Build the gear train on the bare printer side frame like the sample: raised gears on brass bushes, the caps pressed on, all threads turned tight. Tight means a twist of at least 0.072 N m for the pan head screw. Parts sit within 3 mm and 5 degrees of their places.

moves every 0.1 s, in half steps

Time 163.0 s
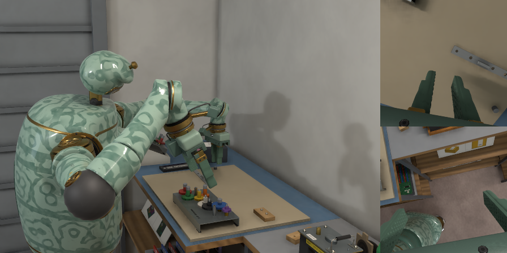C514 R510593502538591514534500406110e456579441 L530643677500600499450500587025e464592706

L504512603
L502516602
L503518600
L503524600
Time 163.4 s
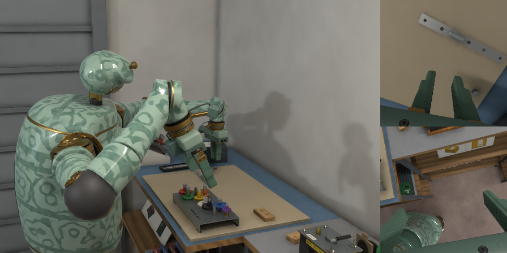C514 R510593502538591514534500406110e456579441 L531646696500600499450500587025e459592708

L503528596
L504532585
L504536572
L503534551
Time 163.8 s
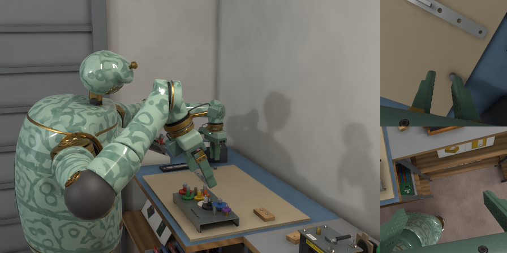C514 R510593502538591514534500406110e456579441 L531652716500600499450501587025e460595707

L503526533
L502516514
hold
hold
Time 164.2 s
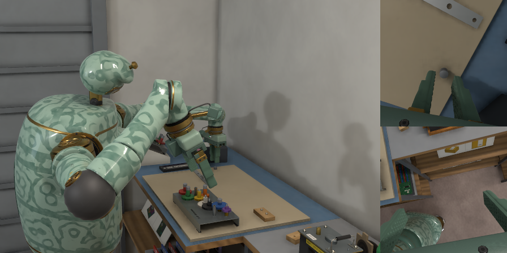C514 R510593502538591514534500406110e456579441 L532657722500600500450500587025e461596707

L500498500
hold
L500502500
L505516503
L508532506
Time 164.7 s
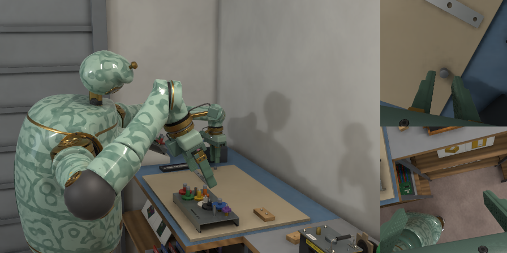C514 R510593502538591514534500406110e456579441 L532659723500600500450500587025e461597706

L505540507
L501536503
L498522499
hold
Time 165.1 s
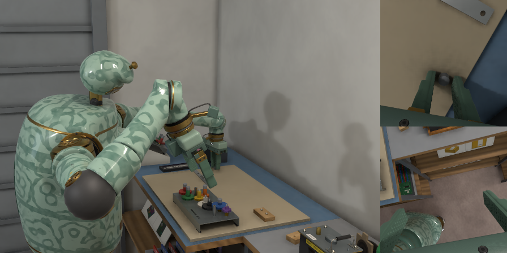C514 R510593502538591514534500406110e456579441 L533666723500600500450500587025e463600705

hold
L500498500500500500475
hold
hold
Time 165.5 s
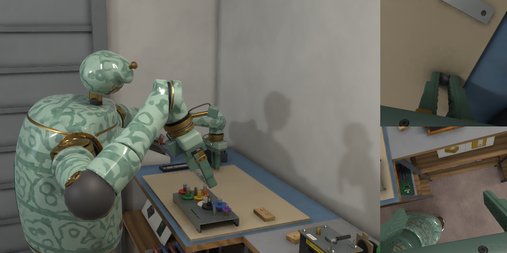C514 R510593502538591514534500406110e456579441 L533666723500600500450500587014e463600705

hold
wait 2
L500486500
L499470497
L499458484
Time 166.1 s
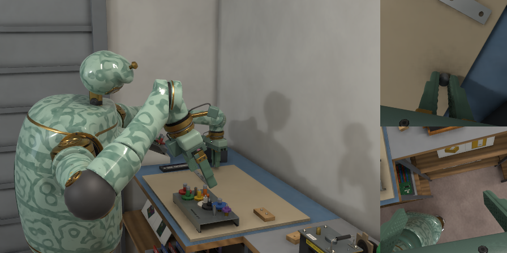C514 R510593502538591514534500406110e456579441 L533662723500600500450500587014e463599705

L497452467e487478509
L498446443e487474509
L497444422
L497450409
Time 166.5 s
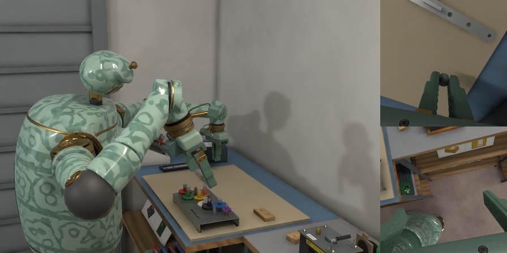C514 R510593502538591514534500406110e456579441 L533651709501600501450500587014e460594707

L498458402
L499466401
L499470396
L499476396
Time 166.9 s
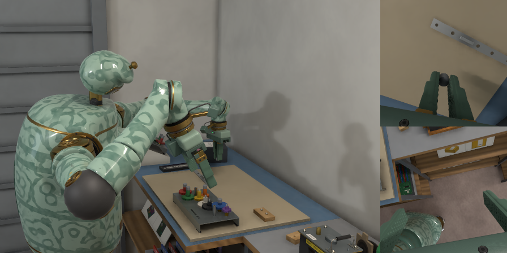C514 R510593502538591514534500406110e456579441 L533643688500600500450500587014e462592707

L499480396
L498484394
L498486394e543490477
L497488395
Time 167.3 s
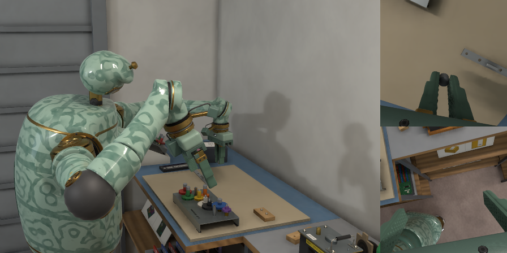C514 R510593502538591514534500406110e456579441 L533640666500600500450500587014e469591703

L497490395
L499494396
L499496396
L498498394
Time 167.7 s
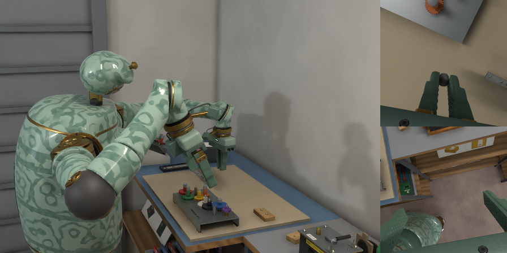C514 R510593502538591514534500406110e456579441 L533639643500600500450500587014e480590696

L498498394
L497500395
L498502398
L498504398
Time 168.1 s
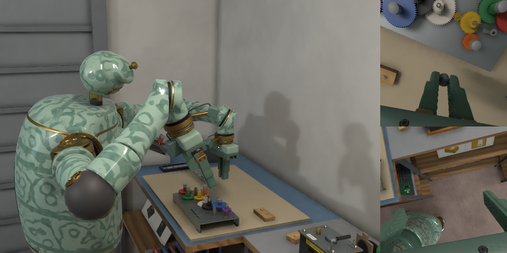C514 R510593502538591514534500406110e456579441 L533640621500600500450499587014e492589683

L497506395
L499510396
L498512398
L498514407
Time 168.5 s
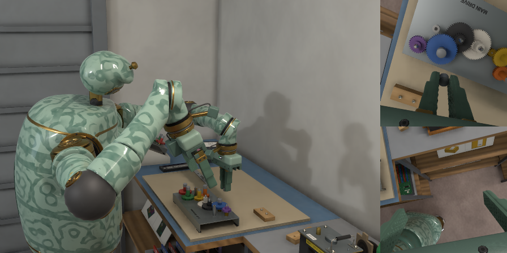C514 R510593502538591514534500406110e456579441 L533642599499600501450499587014e502589667

L498516420
L499516439
L500512460
L499506479
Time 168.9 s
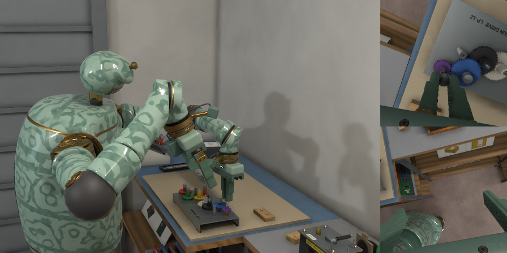C514 R510593502538591514534500406110e456579441 L533645587500600500450500587014e506591655

hold
L498500499
hold
L499500502
L499504502
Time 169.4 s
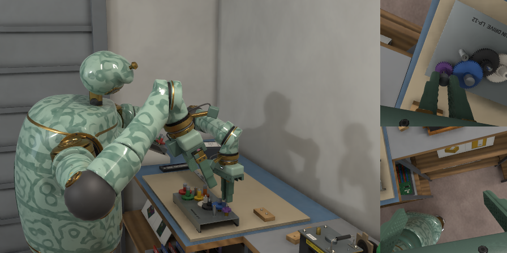C514 R510593502538591514534500406110e456579441 L533645586500600500450500587014e506591654

L499508502
L497512501
L497512501
L499510502
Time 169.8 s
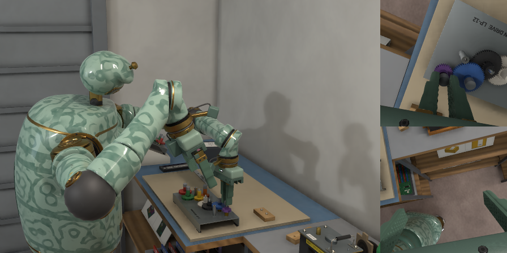C514 R510593502538591514534500406110e456579441 L532648586500600500450500587014e506593654

L500506500
L500504500
hold
hold
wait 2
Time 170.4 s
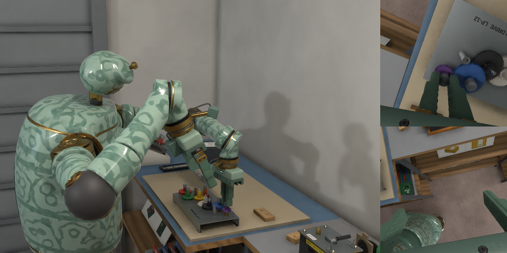C514 R510593502538591514534500406110e456579441 L533649587500600500450500587014e506593654

L497508501
L497514501
L497520501
L497526501
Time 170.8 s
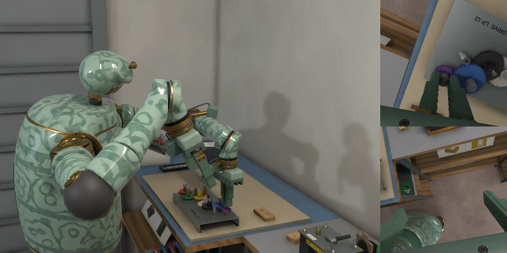C514 R510593502538591514534500406110e456579441 L533649586501600500450501587014e506594654

hold
hold
L499516502
hold
L499514502
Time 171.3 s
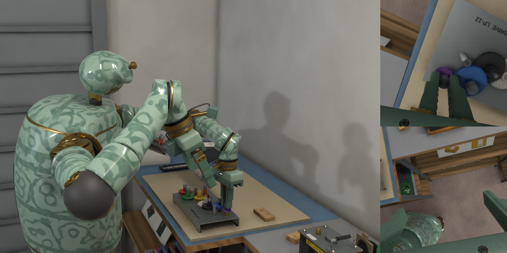C514 R510593502538591514534500406110e456579441 L532650586500600500450501587014e506595654

L499506502
L497500501502500501510
L497498501500500500507
hold
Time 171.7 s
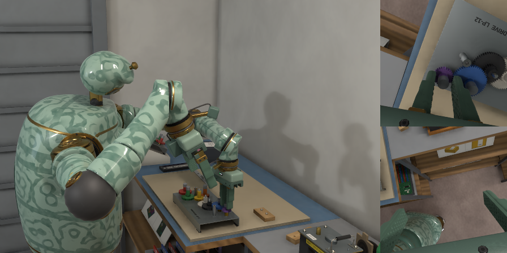C514 R510594502538591514534500406110e456579441 L532651586500600500450500587021e506595654

hold
L500496500
L500484500
L498472504500498500500
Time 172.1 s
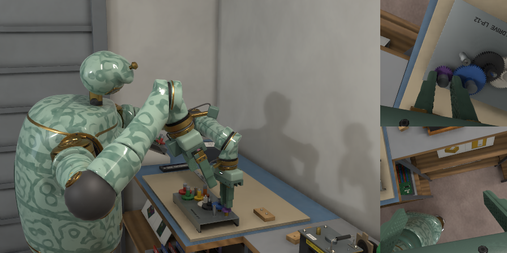C514 R510593502538591514534500406110e456579441 L532649586500600500450500587021e506594655

L495470524500490500500
L493474550500482500517
L490478578500472500500
L488480595500466500500
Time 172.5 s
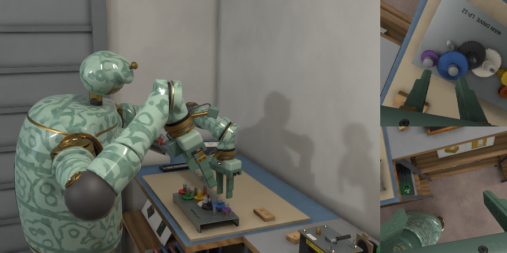C514 R510593502538591514534500406110e456579441 L531643596500600500439500579038e503589664

L484482602500464500500
L483486604502462501500
L484492606501462503500
L484496606501462503500
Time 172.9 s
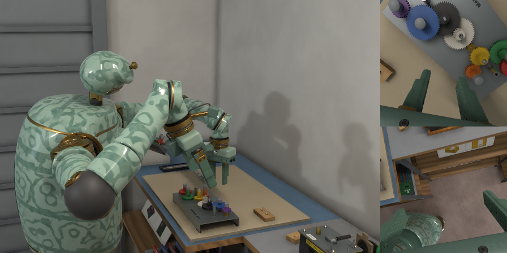C514 R510593502538591514534500406110e456579441 L528641618500600500420500560038e493585682

L484496606500462500500
L484498606500464500500
L484502606502464501500
L485506605502462501500
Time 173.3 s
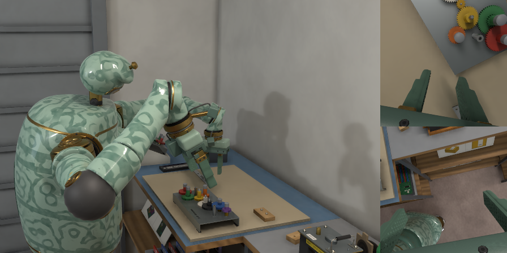C514 R510593502538591514534500406110e456579441 L524640638500600499408501539038e478585697

L485508605502462501500
L485510605500464500500
L486514603500464500500
L486518603502462501500
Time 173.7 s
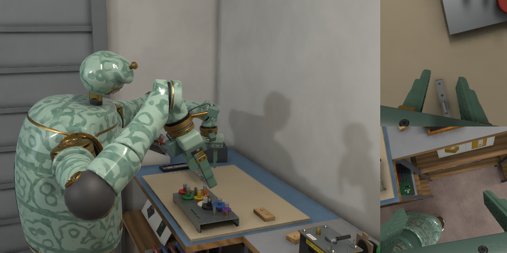C514 R510593502538591514534500406110e456579441 L521643663500600499400501509038e462587707

L484522602502462501500
L486528598500464500500
L487534588500468500500
L490538573502470501500
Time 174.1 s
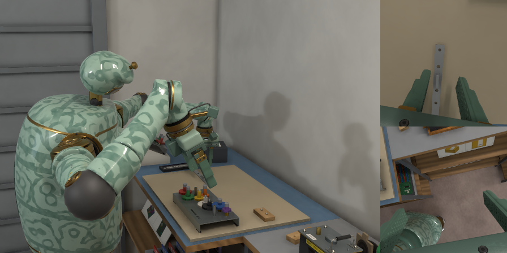C514 R510593502538591514534500406110e456579441 L518649684500600499402500482038e450589711

L493534553502478501500
L494528533501484498500
L496514516501492498500
hold
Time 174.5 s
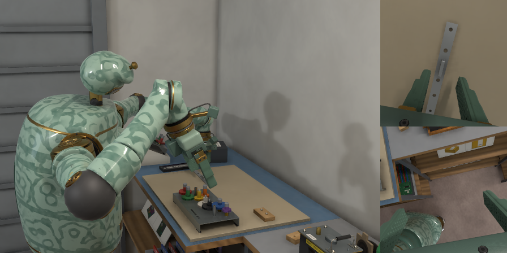C514 R510593502538591514534500406110e456579441 L516655692500600500405500470038e447590712

hold
hold
hold
L503520504500500500476
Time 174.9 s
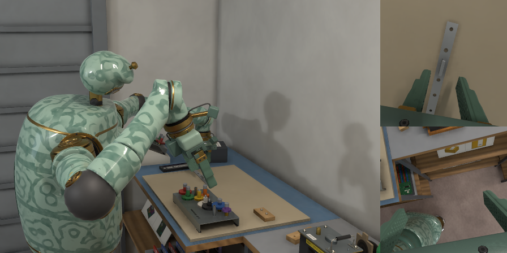C514 R510593502538591514534500406110e456579441 L516655692500600500405500470038e447590712

L504540506
L502546505500502500500
L501536503
L499524502
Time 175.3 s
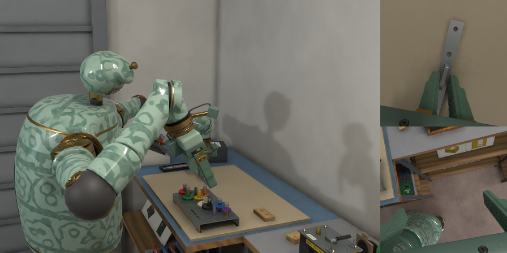C514 R510593502538591514534500406110e456579441 L517663693500600500404500470014e449591711

L498512499
L498504499
hold
hold
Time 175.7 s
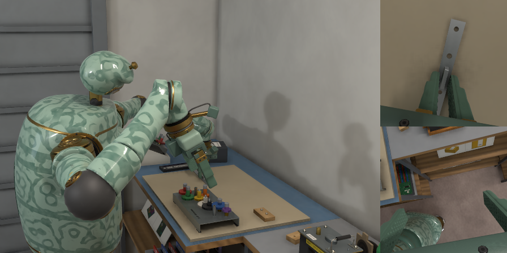C514 R510593502538591514534500406110e456579441 L517665693500600500404500470014e449592711

L500500500500500500486
hold
hold
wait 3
L500486500
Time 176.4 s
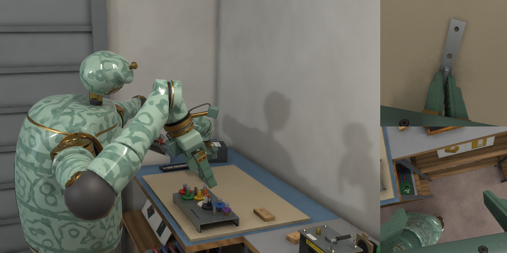C514 R510593502538591514534500406110e456579441 L517665693500600500404500470005e449592711

L499470497500504500500
L497458487500524500500
L497452476500546500500
L498446456500570500500
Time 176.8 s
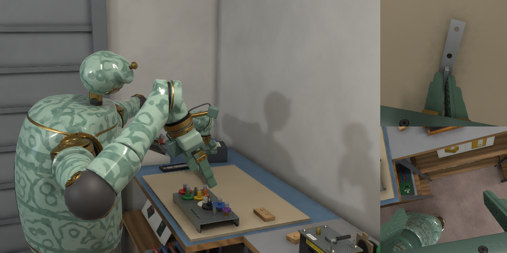C514 R510593502538591514534500406110e456579441 L517657690500600500401500487005e448590711

L497444436500586500500
L497448422500594500500e526486493
L495458417502594501500
L493466411502596501500
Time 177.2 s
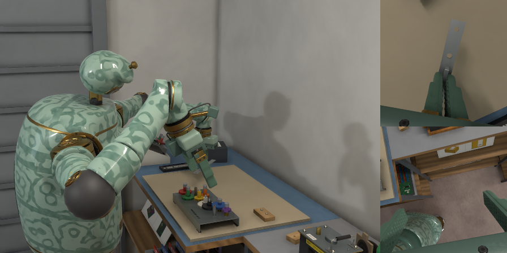C514 R510593502538591514534500406110e456578441 L516647675500600501415500552005e453588710

L494474410499594502500
L495480408499594502500
L495484408500594500500
L493490407500594500500
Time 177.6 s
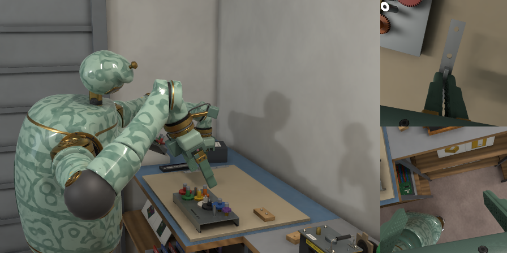C514 R510593502538591514534500406110e456579441 L516642655500600501470499595005e464588706

L494492405499594502500e562500466
L494496405499592502500e566500459
L495498408500592500500
L495502408498594499500
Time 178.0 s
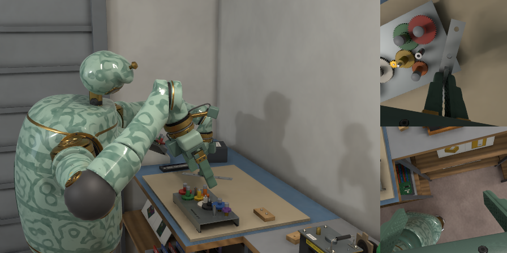C514 R510594502538591514534500406110e456579441 L515641635500600501538499592005e478589697

L495504408498594499500
L495506417500584500500
L495508426500576500500
L496508442500558500500
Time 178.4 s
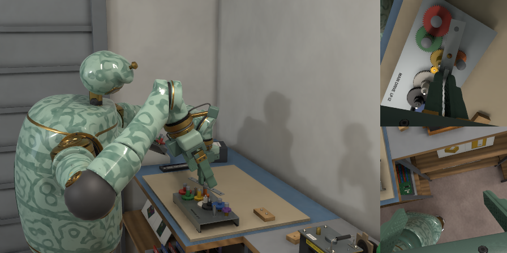C514 R510593502538591514534500406110e456579441 L514643617500600501586500551005e491593685

L498508461500540500500
L498504481498520499500
L498500495
hold
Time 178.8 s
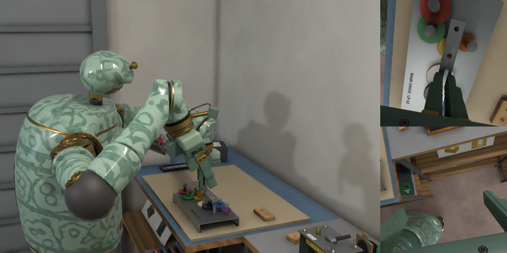C514 R510593502538591514534500406110e456579441 L514644611500600500594500534005e494596681

hold
hold
L500504500
L499508502
L499510502502502501500
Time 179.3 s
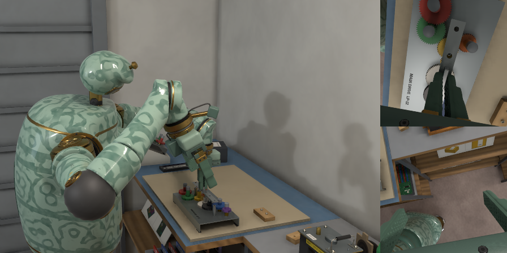C514 R510593502538591514534500406110e456579441 L514645611500600500594500534005e493596681

L498510499
L498510499500500500500
L500510500
L499510502
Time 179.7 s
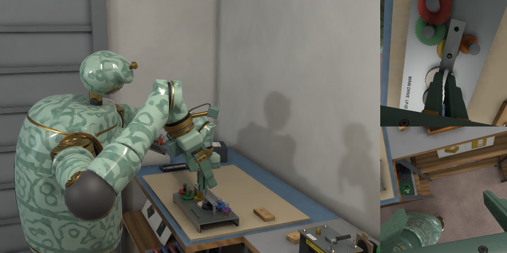C514 R510593502538591514534500406110e456579441 L514648611500600501594500534005e493598681

L500508500
L498504499500500500510
L497502501500500500509
hold
